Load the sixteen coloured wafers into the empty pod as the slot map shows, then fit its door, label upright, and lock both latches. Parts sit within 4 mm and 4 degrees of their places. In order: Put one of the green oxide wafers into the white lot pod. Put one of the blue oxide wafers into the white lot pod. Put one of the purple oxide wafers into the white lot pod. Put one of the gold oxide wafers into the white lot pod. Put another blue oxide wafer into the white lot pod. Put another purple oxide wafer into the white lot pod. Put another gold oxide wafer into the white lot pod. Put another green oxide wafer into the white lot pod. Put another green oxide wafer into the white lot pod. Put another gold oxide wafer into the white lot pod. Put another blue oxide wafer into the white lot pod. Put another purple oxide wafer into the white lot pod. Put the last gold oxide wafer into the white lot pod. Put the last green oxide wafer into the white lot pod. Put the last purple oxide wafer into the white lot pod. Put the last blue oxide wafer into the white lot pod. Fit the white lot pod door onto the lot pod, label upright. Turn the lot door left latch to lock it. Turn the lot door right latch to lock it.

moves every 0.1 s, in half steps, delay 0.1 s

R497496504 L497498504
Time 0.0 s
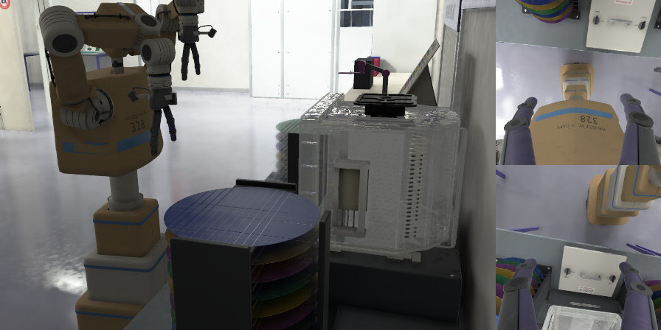C516 R439580568500600500519500598126t500426646i500574647e385506555 L451543649500600500481500402126t500575646i500426647e428501708

R497492504 L497492504
R497478504e496472511 L497480504e503484496
R499462504e492450517 L497462504e500466498
R497446504e492438521 L497448504e501456496
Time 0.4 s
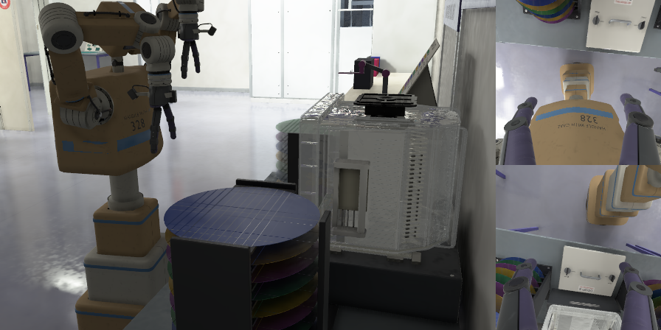C516 R439576568500600500519500598126t500426646i500574647e384501557 L451540649500600500481500402126t500575646i500426647e428498708

R498442502e494440519 L497442504e505460495
R498448502e497446514 L497448504e505462495
R500450502e498448512 L499452504e505460497
R499456504e498452508 L499458504e503460496
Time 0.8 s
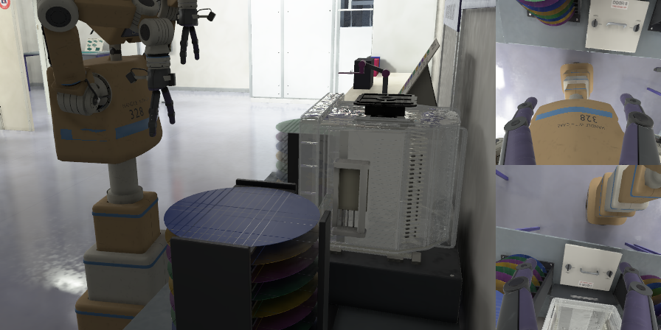C516 R439565568500600500519500598126t500426646i500574647e383490560 L451529649500600500481500402126t500575646i500426647e428489708

R498456502e499452506 L499458504e501458496
R497468504e502458500 L497468504e498458498
Re504476499
hold
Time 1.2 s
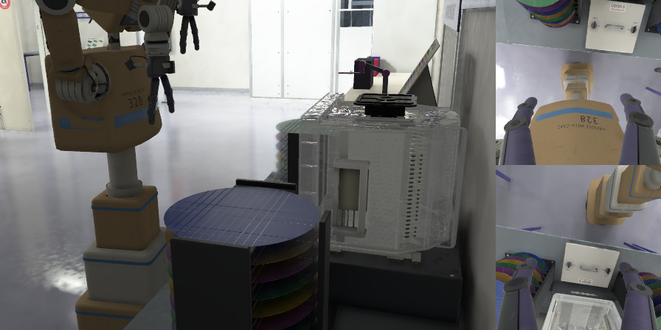C516 R439559568500600500519500598126t500426646i500574647e383481560 L451523649500600500481500402126t500575646i500426647e427481708

hold
hold
hold
B500499500
B503492497
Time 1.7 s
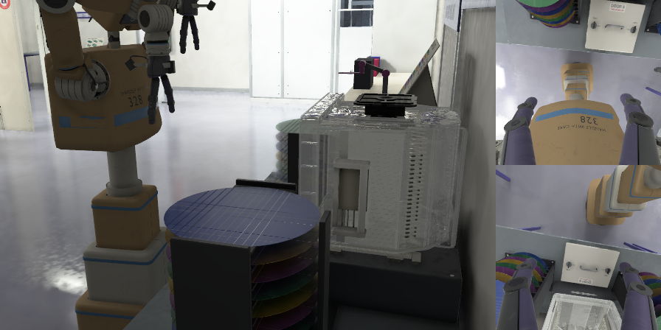C516 R439559568500600500519500598126t500426646i500574647e382482560 L451523649500600500481500402126t500575646i500426647e427481708

B507480492
B511466486
B514454482
B517444479
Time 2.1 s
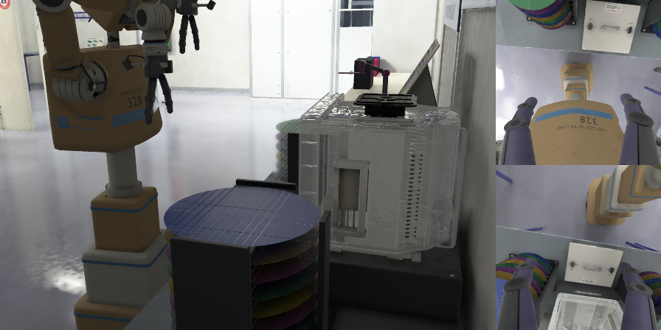C516 R438559558500600500522500598126t500426646i500574647e380482548 L452523639500600500478500402126t500575646i500426647e430481693

B519439476
R496496501 B520438476
B519442477
B517446479
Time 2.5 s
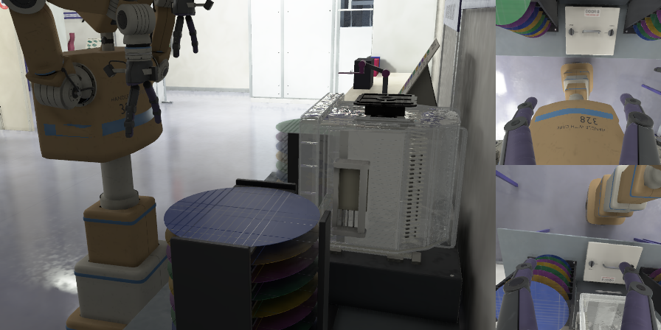C516 R432560524500600501529500596126t500426646i500574647e375482523 L452523603500600501471501404126t500575646i500426647e434481665

B514456482
B510468488
B505483494
hold
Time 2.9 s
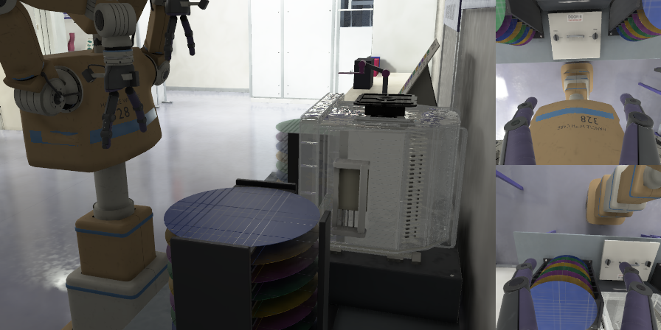C516 R428560508500600501532499595126t500426646i500574647e371481509 L451523586500600501468501405126t500575646i500426647e435480650

hold
hold
hold
hold
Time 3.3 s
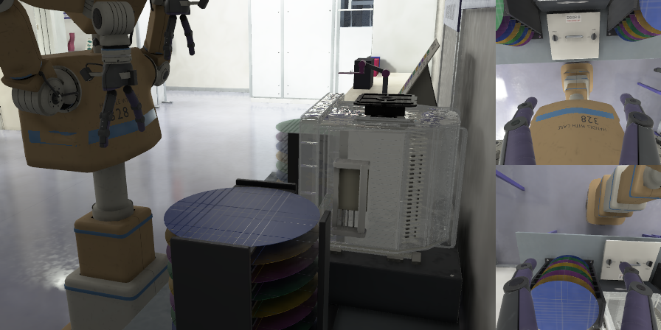C516 R428559509500600500532500595126t500426646i500574647e371482509 L451523588500600500468500405126t500575646i500426647e435481648

hold
hold
hold
hold
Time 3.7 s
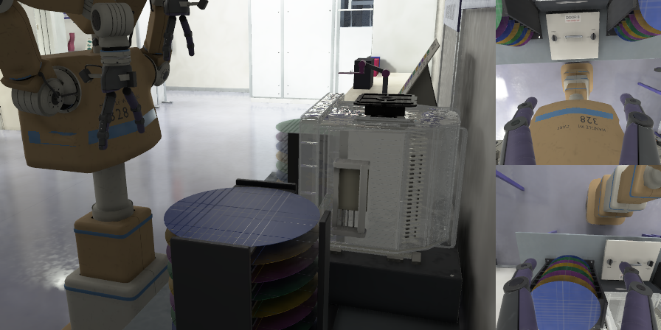C516 R428559508500600500532500595126t500426646i500574647e371482509 L451523587500600500468500405126t500575646i500426647e435481649

hold
hold
Le487494501
Le474488507
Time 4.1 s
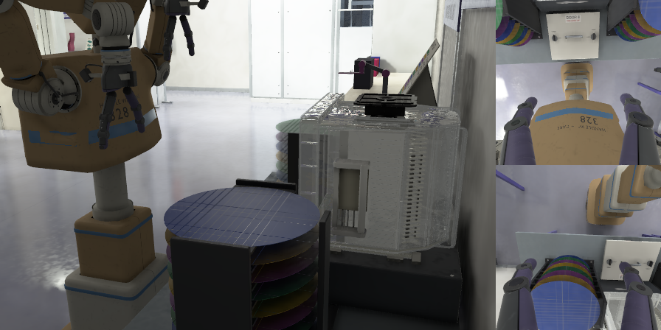C516 R428559508500600500532500595126t500426646i500574647e371482509 L451523587500600500468500405126t500575646i500426647e434481649

Le470488506
Le473492503
Le476496497
Le477498493
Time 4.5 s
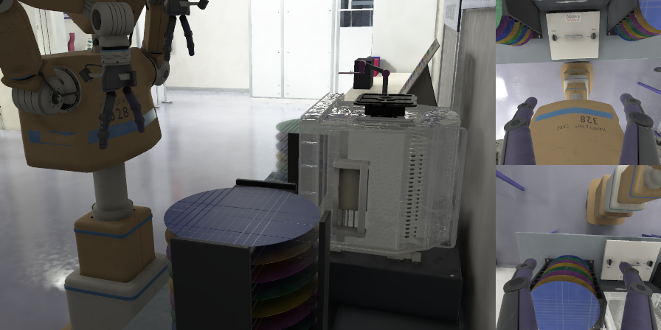C516 R428559509500600500532500595126t500426646i500574647e371482509 L451523587499600500468500405126t500575646i500426647e429478650

Le478500489
Le479504485
Rt500503500i500497500 Lt500497500i500504500e481506484
R503496505496496497500t500512500i500488500 L504502509496498497500t500488500i500512500
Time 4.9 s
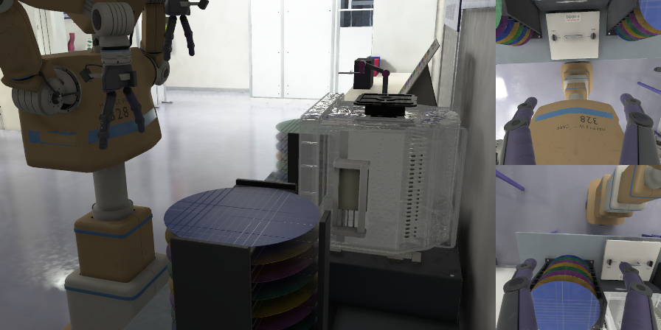C516 R428559508500600500532500595126t500426646i500574647e371482509 L451523587499600500468500405126t500574646i500426647e425478648

R509496504493492494500t500512500e505502495 L515506517491494496500t500488500i500512500
R516498503488488491500t500510499i500490499e506506491 L531510529483490494500t500490500i500511500
R522498502482484488500t500507500i500490500e507510487 L542514535477486493500t500493500i500511500
R528498502479480483500t500505500i500489500e507510487 L553520542471484492500t500495500i500511500
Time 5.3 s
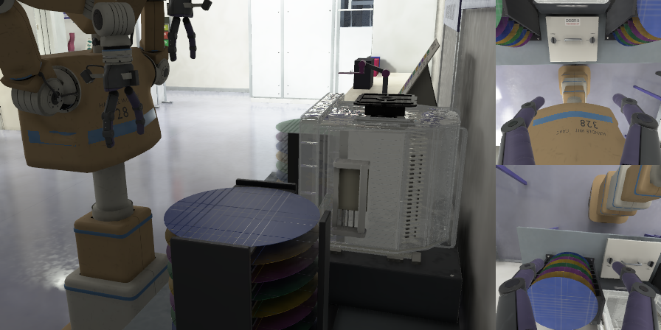C516 R431560508504600494526504596104t500440646i500560647e372482508 L455525590502600492472493404104t500561646i500441647e426474658

R530498502477476483500t500505500i500488500e507510485 L556522544469482490500t500495500i500511500e538484592
R533498501475474481500t500506500i500489500e509510486 L560524547466480489500t500494500i500511500e549492600
R533498501475476481500t500507500i500489500e508508491 L560524547468480489500t500493500i500511500e557506600
R533498499475476481500t500508500i500488500 L560526547468480489500t500492500i500511500e563518599
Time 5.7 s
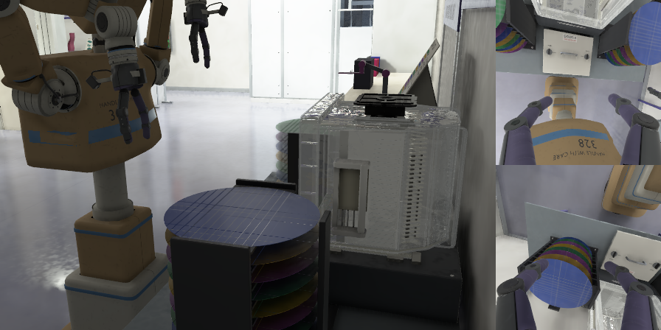C516 R438560508518596480511518598083t500447646i500546647e373484505 L468530598511595471484473405082t500553646i500454647e435473678

R533498499473474480500t500508500i500495500e509502498 L562526547466478489500t500492500i500505500e569530600
R533498501473474480500t500508500i500495500e512508490 L560526547466478489500t500492500i500505500e568540598
R533498501475474481500t500508500i500496500e515510489 L560526547466480489500t500492500i500504500e567552593
R531498500475476481500t500508500e513506495 L562526545468480489500t500492500e564562587
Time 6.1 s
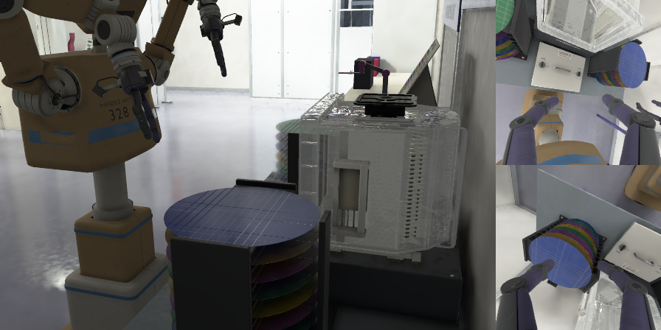C516 R446560507535588468498535594064t500457646i500538647e375485504 L481536607523585452494452413064t500543646i500462647e449481699

R531498498475476481500t500504500i500492499 L562526545468480489500t500497500i500508499e554568583
R531500498473474480500t500502500i500499500 L562526545466478489500t500498500i500501500
R531500498475474483500t500502500 L558524545468480489500t500498500
R531500498475474483500 L559526543468480489500
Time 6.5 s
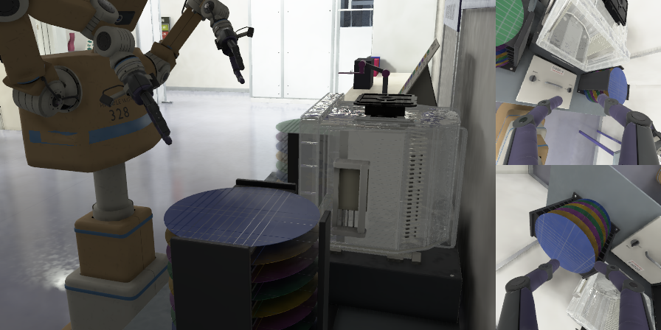C516 R453560506552576462487552585054t500462646i500533647e377486504 L494541615536569438502432426054t500538646i500467647e458494715

R531500496475476481500 L559528543468480489500
R531500496475476481500 L559528541465480491500
R533500499475474481500e513490515 L559526541467480491500
R534500495475474483500e507478528 L559526541468480489500
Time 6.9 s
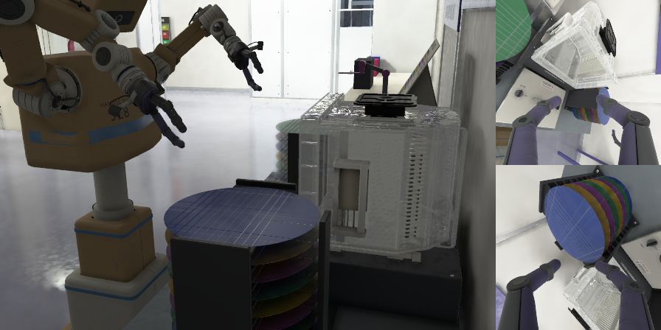C516 R462560505570560461480569570054t500464646i500535647e380487503 L509548624551549429506416447054t500536646i500465647e461510728

R534498493475476481500e510486518 L557526540468480489500
R532500492475474481500e511506496 L559528543466480489500
R530500494475474481500e507518477 L561526541466480489500
R527500495475474481500 L559526539466480489500
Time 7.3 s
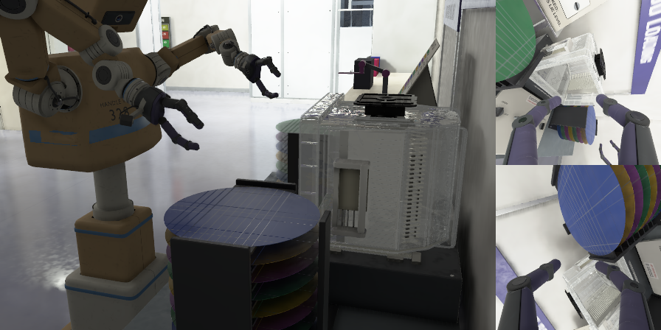C516 R469560504583544465479582553054t500464646i500535647e382486505 L522553633563528428506405468054t500536646i500465647e460527737

R529502496475474481500 L559526539466478489500
R532504494477474481500 L556526536468480489500
R532500492477474481500 L549522530471484490500
R530498492475474481500 L539518527475486491500
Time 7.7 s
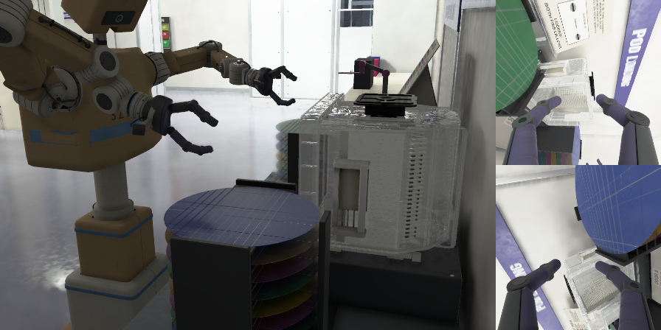C516 R477561504593529475481592535054t500464646i500535647e376511484 L534559641574509434503401490054t500536646i500465647e460538738

R529494490476474479500 L529510520481490494500e517534489
R531492488474474476500 L518506514487494495500e512528490
R533492490474474476500e508550491 L507500507
R532494492476474479500e527512499
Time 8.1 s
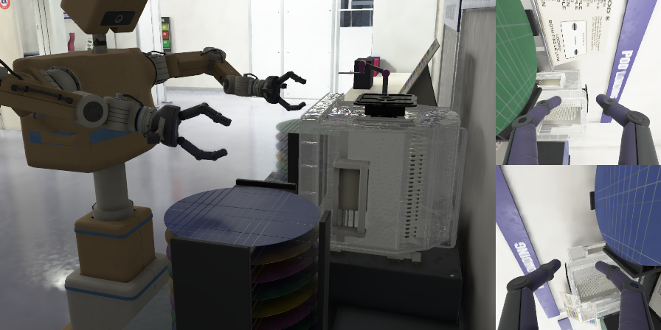C516 R483561502598515485488598518054t500464646i500535647e371531477 L538560644578501437500400499054t500536646i500465647e462542737

R530494494478474479500e538494504
R524496495481480484500
R517496497486484487500
R510496500491490492500e520500502
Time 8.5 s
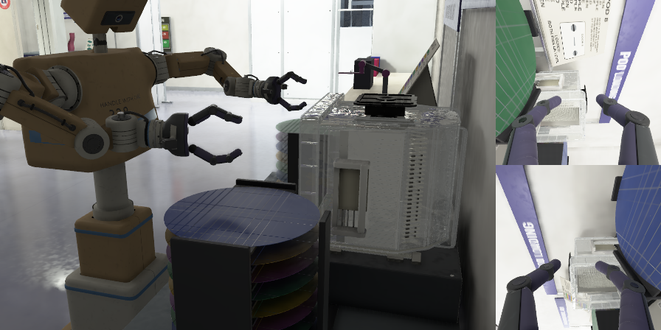C516 R489560501600503499497600502054t500464646i500535647e377530477 L539560643578500437500400500054t500536646i500465647e462542737

Re518494504
hold
hold
hold
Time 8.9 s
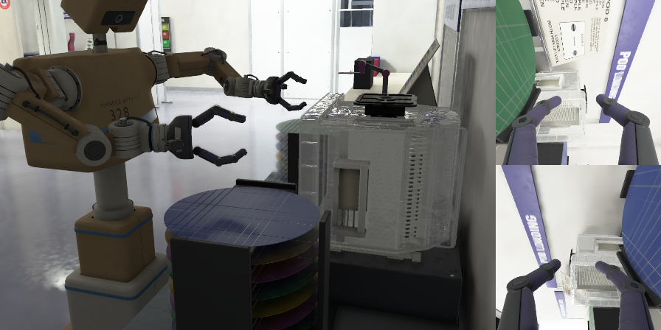C516 R490560501600500502500600500054t500464646i500535647e378530478 L539560644578500437500400500054t500536646i500465647e462542737

hold
R496496501
R496494501 L496494499
R496494501
R496496501
hold
